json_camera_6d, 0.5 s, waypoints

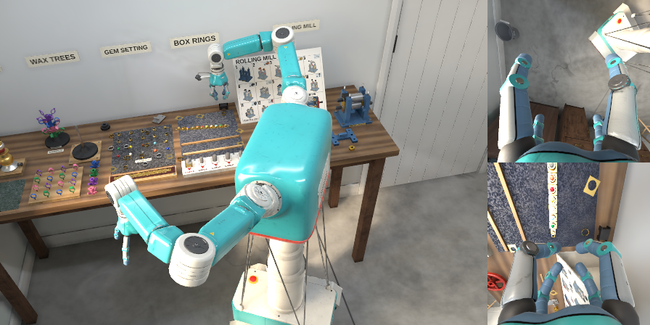R -108 -305 1998, 5 72 69, 62 -56 54, 34, tips 0 -24 121, 23 0 120, 0 24 121, -23 0 120. L -311 234 1296, 4 74 67, 31 -64 70, 126, tips 0 73 123, 73 0 123, 0 -73 123, -73 0 123. Base. Camera 1252, -5 -74 -67
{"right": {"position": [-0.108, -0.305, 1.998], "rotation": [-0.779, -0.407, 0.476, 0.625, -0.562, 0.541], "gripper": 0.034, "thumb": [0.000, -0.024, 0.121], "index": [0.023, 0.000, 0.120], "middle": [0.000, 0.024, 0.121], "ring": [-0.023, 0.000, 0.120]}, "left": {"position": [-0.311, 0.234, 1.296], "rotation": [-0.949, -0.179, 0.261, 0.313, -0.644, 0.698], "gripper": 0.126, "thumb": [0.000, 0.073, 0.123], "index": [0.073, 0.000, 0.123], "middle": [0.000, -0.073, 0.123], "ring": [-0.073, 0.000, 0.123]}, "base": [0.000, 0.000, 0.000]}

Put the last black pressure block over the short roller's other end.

{"right": {"position": [-0.131, -0.295, 2.092], "rotation": [-0.999, 0.029, 0.023, -0.008, -0.776, 0.631], "gripper": 0.047, "thumb": [0.000, -0.030, 0.123], "index": [0.030, 0.000, 0.123], "middle": [0.000, 0.030, 0.123], "ring": [-0.030, 0.000, 0.123]}, "left": {"position": [-0.310, 0.234, 1.296], "rotation": [-0.949, -0.180, 0.260, 0.313, -0.644, 0.698], "gripper": 0.126, "thumb": [0.000, 0.073, 0.123], "index": [0.073, 0.000, 0.123], "middle": [0.000, -0.073, 0.123], "ring": [-0.073, 0.000, 0.123]}, "base": [-0.001, 0.000, 0.000]}
